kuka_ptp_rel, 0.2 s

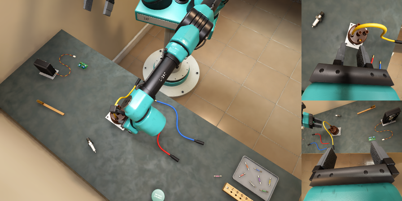R joints -9 -1 132 76 -21 106, 466 -252 301, 81 -1 -59, -13 -98 -16, 94. L joints -12 72 32 20 78 -89, 822 5 129, -8 -62 -78, -99 13 0, 32. Camera 1033 207 938, -37 -15 -92, -34 94 -2

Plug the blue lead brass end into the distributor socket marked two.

L: PTP_REL {A1 0.07, A2 -0.01, A3 -0.33, A4 -0.02, A5 0.34, A6 0.05}
